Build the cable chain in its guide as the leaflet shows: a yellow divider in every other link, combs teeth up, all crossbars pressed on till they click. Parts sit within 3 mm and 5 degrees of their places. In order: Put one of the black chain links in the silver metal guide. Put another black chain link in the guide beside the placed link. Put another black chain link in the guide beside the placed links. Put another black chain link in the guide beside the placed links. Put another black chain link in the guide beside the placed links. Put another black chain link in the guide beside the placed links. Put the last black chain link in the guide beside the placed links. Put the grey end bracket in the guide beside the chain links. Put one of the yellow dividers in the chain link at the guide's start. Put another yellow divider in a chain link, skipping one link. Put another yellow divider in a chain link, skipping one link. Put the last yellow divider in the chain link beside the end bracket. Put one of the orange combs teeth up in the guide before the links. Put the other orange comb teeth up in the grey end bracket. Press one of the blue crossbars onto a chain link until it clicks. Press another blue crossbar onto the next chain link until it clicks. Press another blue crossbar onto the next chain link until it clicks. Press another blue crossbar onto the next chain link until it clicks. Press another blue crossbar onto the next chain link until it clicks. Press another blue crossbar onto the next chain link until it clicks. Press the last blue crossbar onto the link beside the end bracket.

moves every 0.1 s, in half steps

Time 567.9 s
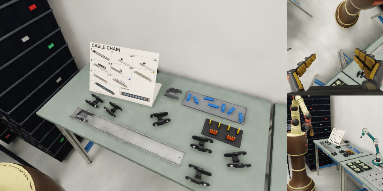C549 R504621224500600500470500595132e424487248

R496496502
B501499503
B505498511
B510496522
B515495534
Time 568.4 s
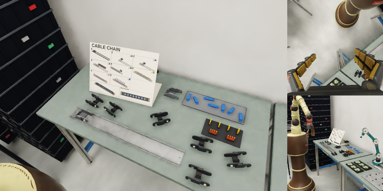C549 R507621229500600501466499594132e427487249

B520493545
B525492555
B528491563
B531490570
R494496501 B534489576
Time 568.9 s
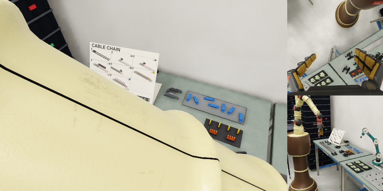C549 R526621260500600500446499584132e441487261

B536488580
B537488582
B537488582
B536489580
B534489577
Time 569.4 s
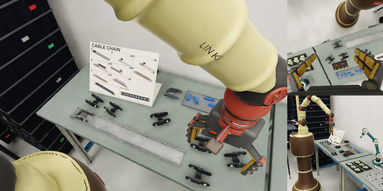C549 R539621305499600500424499565132e458487281

B532490572
B530490566
B526491558
B521493549
B517494538
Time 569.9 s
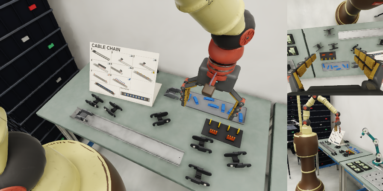C549 R540621339499600500412500548132e466487300

B512496527
B507497515
hold
hold
hold
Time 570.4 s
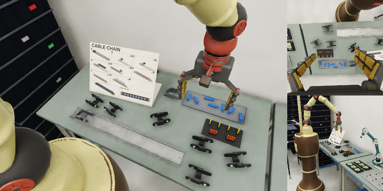C549 R539621345499600500410499544132e467487304

hold
hold
R482508521500504500460
R462520541500510500460
R442534562500526500460
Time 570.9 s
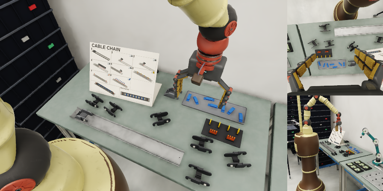C549 R535624351499600500413500549132e467487307

R431542576500542500500
R421552586502554501500
R421560591503562500500
R421568591503566500460
R424572586503564502462
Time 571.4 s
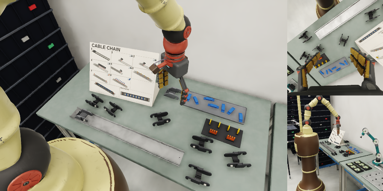C549 R515640374500600499450501587105e466493320

R434574573503556502500
R448574556504546501500
R468566533503528500500
R482554514502514501500
R493536502
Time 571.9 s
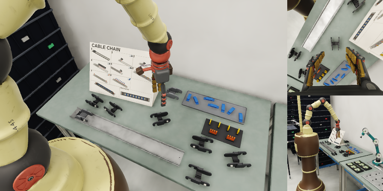C549 R505657385499600499478501597080e468503334

R498520499504502501500
R500508497
hold
hold
hold
hold
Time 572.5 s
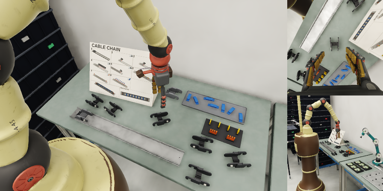C549 R505660385499600501478499598080e469504336

R500496497
R501494496
hold
hold
hold
R498500499
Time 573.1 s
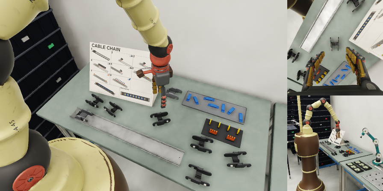C549 R506659385499600501478499598080e469504335

R498512499e502520507
R497528498e502536507
R498544496e506550509
R500548497e507552510
R500544497e506550509
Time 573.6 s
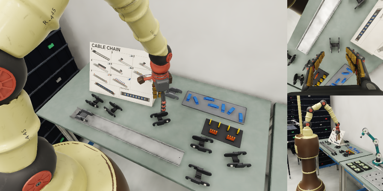C549 R505669385499600501478499598080e470512336

R500538497e502546507
R500534497e501544506
R500534497e502544507
R498534499e502544507
R498536499e502544507
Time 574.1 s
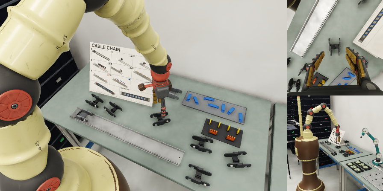C549 R505680385499600501478499598080e470523336

R498534499e502544507
R500524497e499536502
R500510497e498524499
R500500497
hold
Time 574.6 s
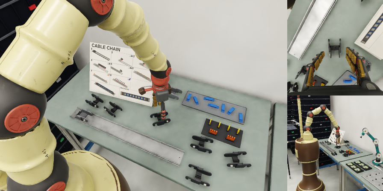C549 R505684385499600501478499598080e469529335

hold
hold
R501512498
R501526498
R501536498
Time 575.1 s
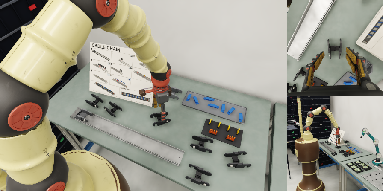C549 R506688385499600501478499598080e470531337

R501536498
R501534498
R498534496
R498526496
R500514497
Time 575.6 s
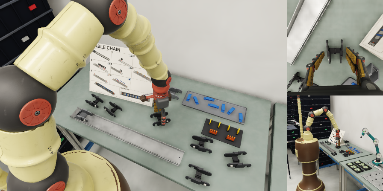C549 R506697385499600501478499598080e474537341

R501504498
hold
hold
R498496499498500499465
hold
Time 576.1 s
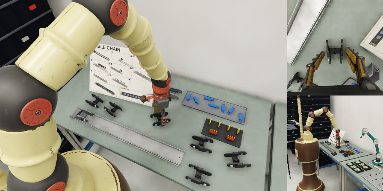C549 R506697384499600500478500598080e474538341

hold
hold
hold
hold
hold
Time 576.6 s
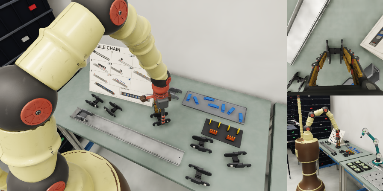C549 R506697384499600500478500598058e474538341

hold
hold
hold
hold
hold
R498470499
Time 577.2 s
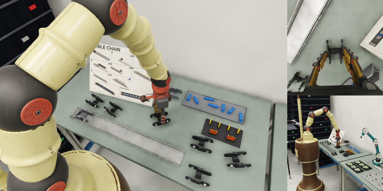C549 R506697384499600500478500598057e474538341

R494444498
R464428501501502498500
R426434500500506500500
R393448503500516500500
R375464504499524502500
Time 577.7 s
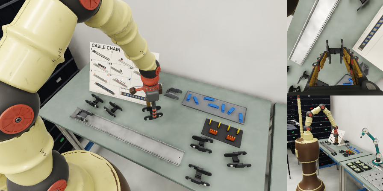C549 R493683385501600501483499599057e461526335

R368476504499530502500
R366482506499532502500
R366486506499534504500
R368488504499534504500
R368490504500534503500
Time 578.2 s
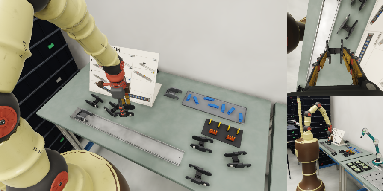C549 R458678386501600499512501599057e442520333

R366492503500534503500
R366494503500534503500
R368500504500534503500
R382508505500528503500
R400516503500520503500
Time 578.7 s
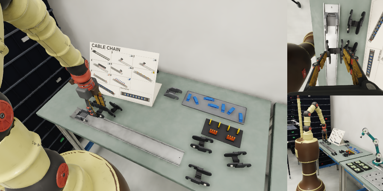C549 R424678387502600499540500592057e426519333

R432526502
R461534499500504503500
R484530498
R496518499500502503500
R501506498
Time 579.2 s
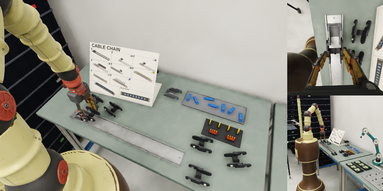C549 R414686388501600499545501590057e421524339

hold
hold
hold
hold
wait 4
R500498497
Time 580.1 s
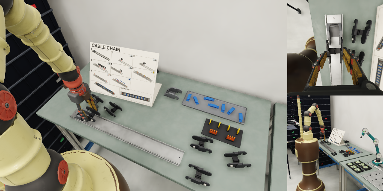C549 R414686388500600499545501589057e421524339

R496502499
R494506501
R497508500
R501508498
R501506498
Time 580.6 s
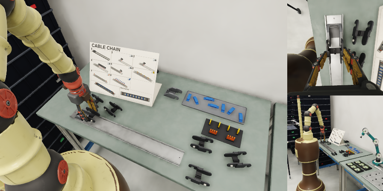C549 R413689388500600498545501589057e420526341

R501506498
R500508497
R501508496
R501508498
R501508498
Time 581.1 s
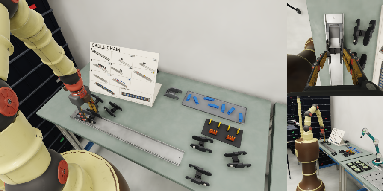C549 R413691388500600498545501589057e420528343

R501510498
R500508497
R501508496
R501508496
R502508497
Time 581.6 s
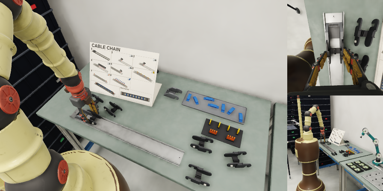C549 R413695388500600499545501589057e419530345

R501508498
R501508498
R500510497
R500508497
R500496497
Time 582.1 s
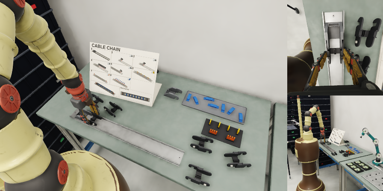C549 R413697388500600499545500589057e419531347

hold
R501496498
hold
hold
hold
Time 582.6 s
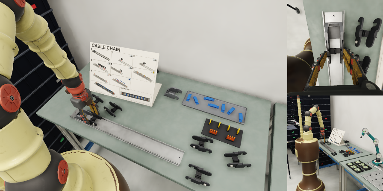C549 R413696388500600499545501589057e419531347

R501496498500500500517
hold
hold
hold
hold
hold
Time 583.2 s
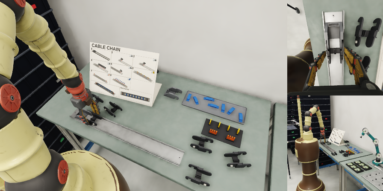C549 R413696388500600498545501589073e419531347

hold
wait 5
R501498496
hold
R501496496
hold
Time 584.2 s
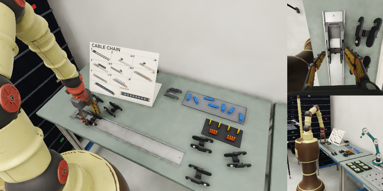C549 R413696388500600498545501589074e419531347

hold
R502478497
R502458501502500501506
R500444517
R499442534500502500500
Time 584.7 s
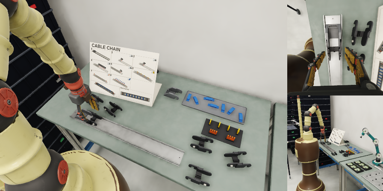C549 R413688390500600499545501589074e420527342

R498448563500506500500
R497460578500508500500
R496470586500510500500
R496474586501510498500
R497488578501508498500
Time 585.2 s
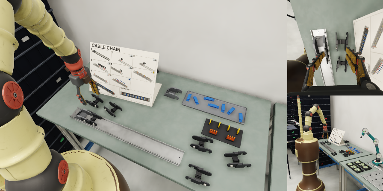C549 R412680412500600499552501586080e420527347

R498500566503506500500
R500518540
R500524517502502501500
R500522500
R501510498
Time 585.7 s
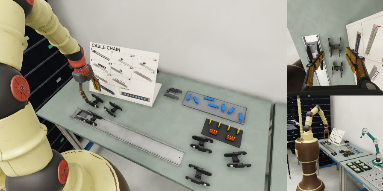C549 R411685420500600499554501584080e420533354

R501502498
hold
hold
hold
R500510497
R498524496
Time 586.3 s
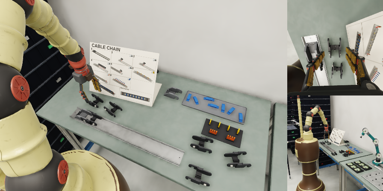C549 R411686420500600500554500584080e420534355

R498530496
R498528499503500500500
R500532497
R499534494
R500524497
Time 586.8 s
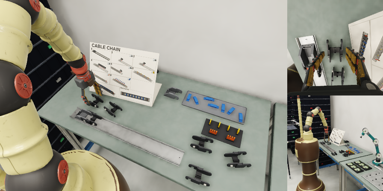C549 R411696420500600500554500584080e419540359

R501512498
R501502498
hold
R500496497
R500496497500500500465
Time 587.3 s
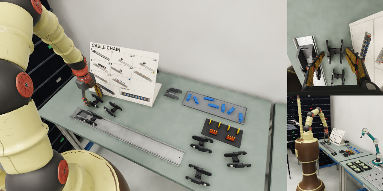C549 R410698420500600500554500584080e418541360

hold
hold
hold
hold
hold
hold
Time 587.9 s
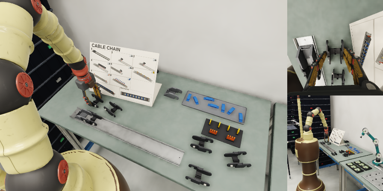C549 R410698420500600500554500584058e418541360

hold
R501498498
hold
hold
hold
R501478498
